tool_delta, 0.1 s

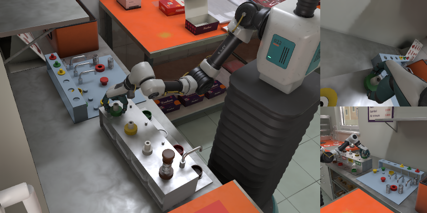R -119 902 975, 1 100 0, -98 1 20, 43, tips 12 18 124, 24 75 125, 6 76 125, -10 41 58, -21 40 53. Base. Camera 1834, 5 67 74, 100 -7 0

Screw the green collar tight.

R501500501500499558486t505508499i499497500m500498500r500500499l500501499 B500500500
